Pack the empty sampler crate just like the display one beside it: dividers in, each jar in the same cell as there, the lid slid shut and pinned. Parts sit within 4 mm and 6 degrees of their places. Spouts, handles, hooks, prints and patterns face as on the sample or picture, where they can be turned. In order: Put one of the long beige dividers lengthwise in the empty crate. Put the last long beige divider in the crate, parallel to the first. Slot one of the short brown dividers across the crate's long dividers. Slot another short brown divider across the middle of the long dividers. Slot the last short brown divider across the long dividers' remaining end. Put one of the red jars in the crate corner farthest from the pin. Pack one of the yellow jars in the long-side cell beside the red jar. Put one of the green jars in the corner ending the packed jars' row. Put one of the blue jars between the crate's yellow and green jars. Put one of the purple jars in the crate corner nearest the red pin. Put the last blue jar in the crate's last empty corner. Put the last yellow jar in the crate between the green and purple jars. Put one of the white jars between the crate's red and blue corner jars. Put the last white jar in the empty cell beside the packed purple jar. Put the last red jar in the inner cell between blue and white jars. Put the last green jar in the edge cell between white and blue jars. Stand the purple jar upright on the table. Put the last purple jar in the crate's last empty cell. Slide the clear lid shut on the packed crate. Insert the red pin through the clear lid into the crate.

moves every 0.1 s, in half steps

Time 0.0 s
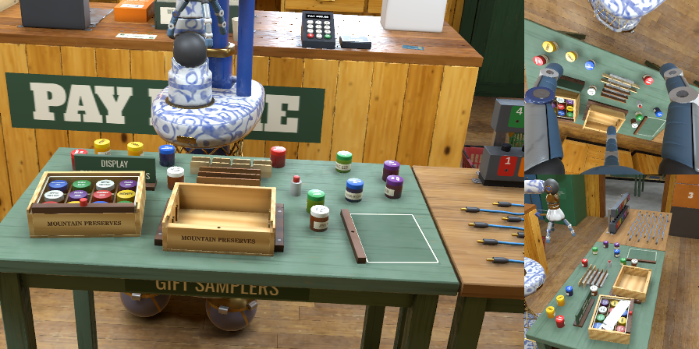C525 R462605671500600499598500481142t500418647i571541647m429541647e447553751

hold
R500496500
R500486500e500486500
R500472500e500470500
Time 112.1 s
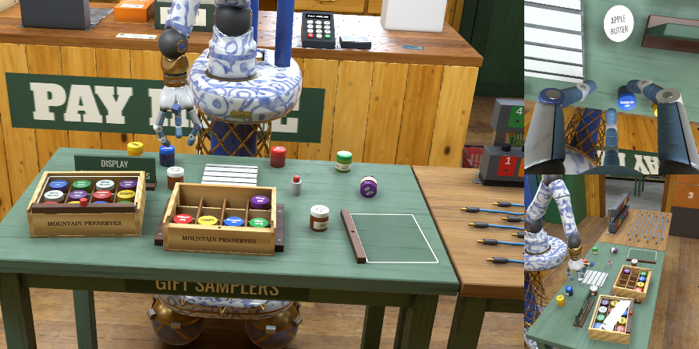C525 R450667642504600501408503539051t500466647i529517647m471517646e473534675

R453502557502530506500
R471502534501518504500
R486500515501510502500
hold
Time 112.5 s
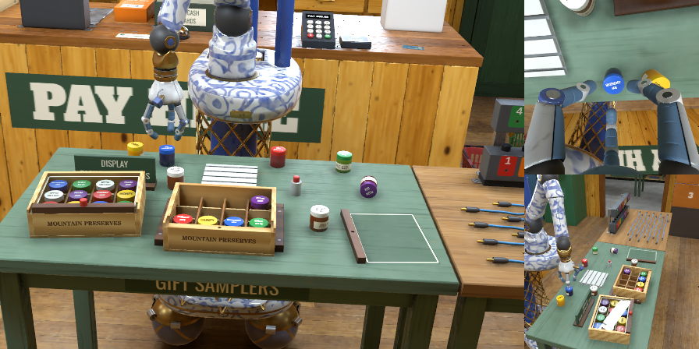C525 R441668653501600500418501558051t500466647i529517647m471517646e469533678

R498500501
hold
R500500500
hold
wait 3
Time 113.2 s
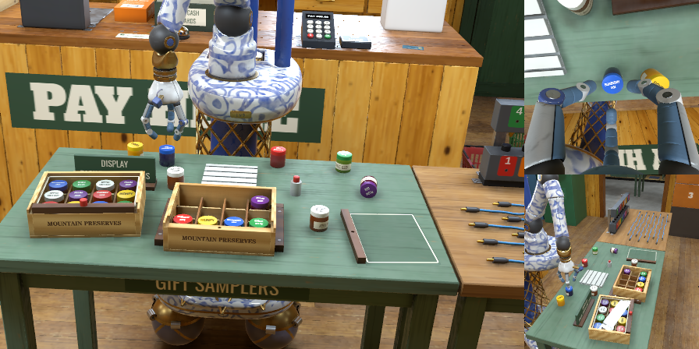C525 R440668653501600500418500558051t500466647i529517647m471517646e470533678

R500504500
R499512503
R499520503
R499528503501500502500
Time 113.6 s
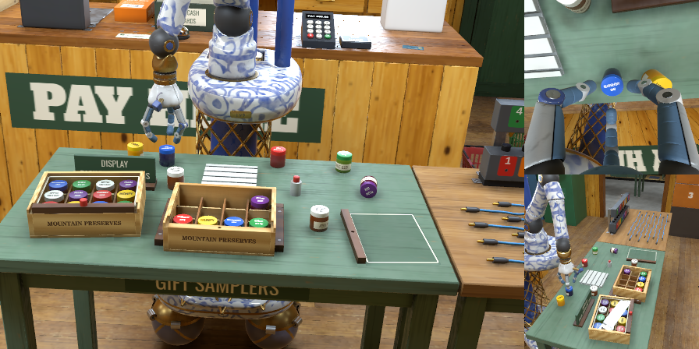C525 R440670653501600500418500558051t500466647i529517647m471517646e468534676

R500532500
R500532500
R500530500t500503500i498499500m502499500
R500520500t500505500i496498500m503498500
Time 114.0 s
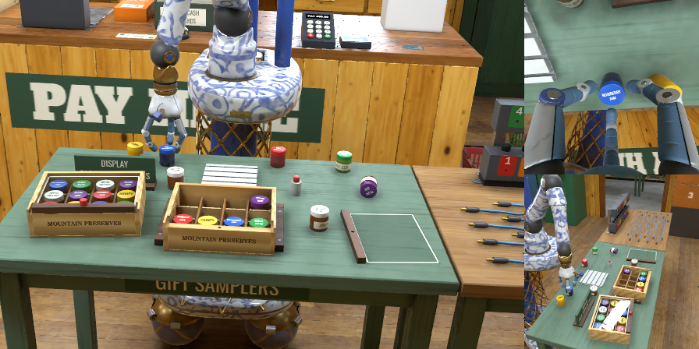C525 R440677653500600500418499558051t500467647i529517646m471516646e464539671

R500510500t500505500i496498500m503498500
Rt500505500i496498500m503498500
Rt500503500i496498500m503498500
Rt500501500i499499500m501500500
Rt500506498i492495497m508496498
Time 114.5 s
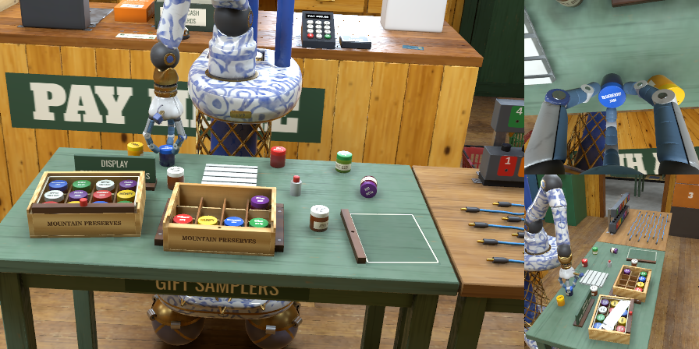C525 R440678653500600500418500558041t500473647i525514647m474514646e463539671

Rt500512495i486492493m514492494
R500494500t500512495i485491493m515492494
R500482500t500510496i487493495m513493495
R501458496500494500500i488493495m512493495
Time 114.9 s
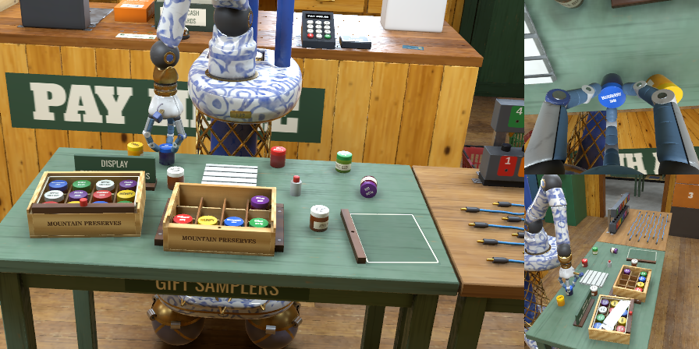C525 R440677653500600500418500558037t500474646i523513646m476514646e464538672

R505436488500486500500t500509497
R509422474500472500500
R513422462502456499500
R517442446504440501500
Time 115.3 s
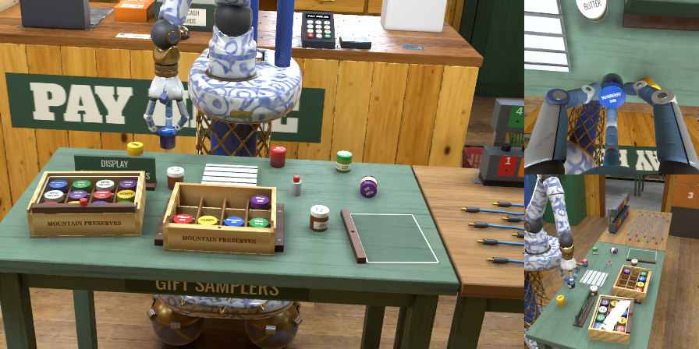C525 R442662648500600500409500540037t500474646i523513646m476514646e473531680

R520466437504428501500t500509497i489494496m511493496
R522484432503422501500
R524494431503420501500
R524500429504420499500t500508497
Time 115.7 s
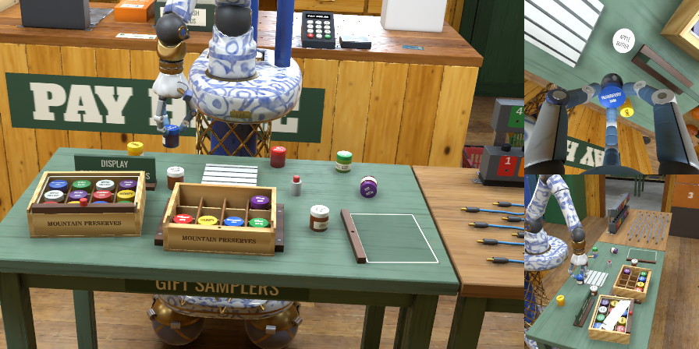C525 R446657636498600502400498494037t500474646i523513646m476514646e475532678

R524502429504420499500m510493496
R522500430504420499500i490494496
R524500431504420499500e486524469
R524500429506420498500
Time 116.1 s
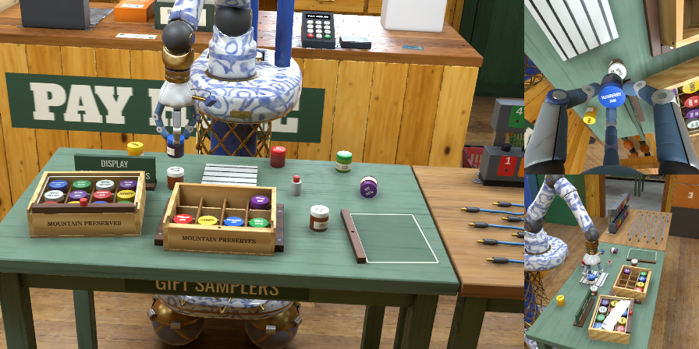C525 R452657620496600505426500433037t500474646i523513646m476513646e474537671

R522500430505420496500
R524500431505420496500
R524500431505420496500
R524498429505420496500
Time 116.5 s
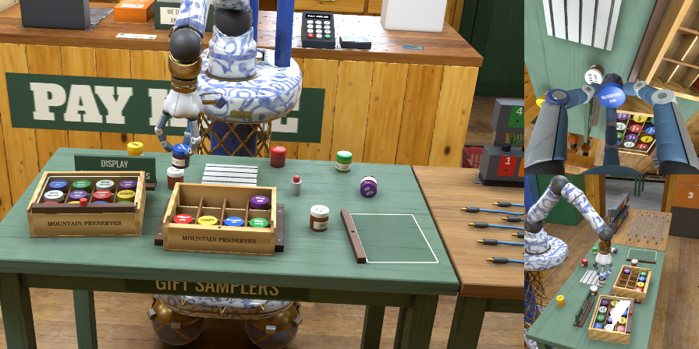C525 R456657605494600507476505403037t500474646i523513646m476513646e472544663

R524498429505420496500
R524500431507420496500
R524500431507422496500
R522500436507426496500
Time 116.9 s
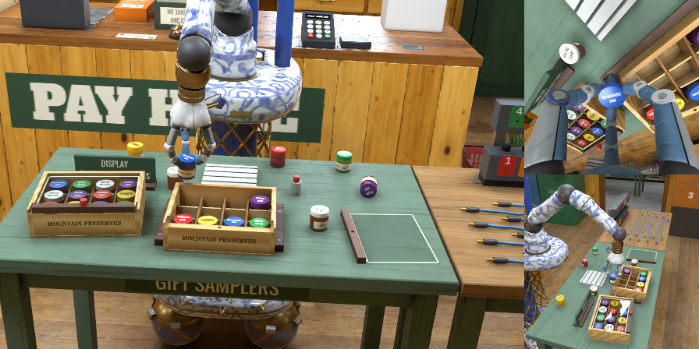C525 R461657592492599509527510404037t500474646i523513646m476513646e470554655

R520500443505434494500
R516500457503448495500
R509500470503464497500
R505500484502482499500
